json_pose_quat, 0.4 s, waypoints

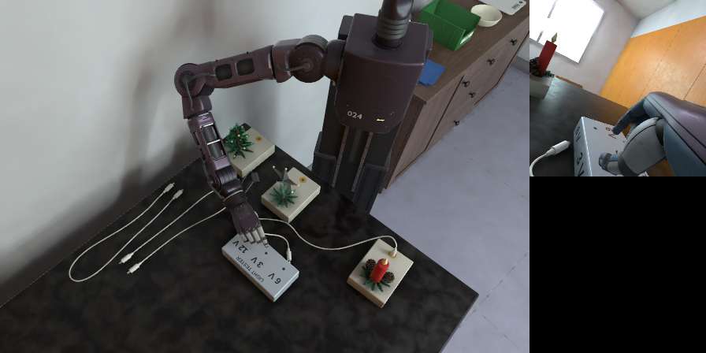R 391 -190 1078, 25 52 -82, 71 47 52, 16, tips 13 19 104, 13 59 105, 6 37 62, -8 34 55, -18 33 50. Base. Camera 856 -52 2071, -55 -16 -82, -28 96 0
{"arm": {"position": [0.391, -0.190, 1.078], "rotation": [0.000, 0.417, 0.858, 0.301], "gripper": 0.016, "thumb": [0.013, 0.019, 0.104], "index": [0.013, 0.059, 0.105], "middle": [0.006, 0.037, 0.062], "ring": [-0.008, 0.034, 0.055], "little": [-0.018, 0.033, 0.050]}, "base": [0.000, 0.000, 0.000]}

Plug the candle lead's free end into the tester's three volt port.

{"arm": {"position": [0.382, -0.181, 1.077], "rotation": [0.140, 0.219, 0.928, 0.267], "middle": [0.006, 0.037, 0.061]}}
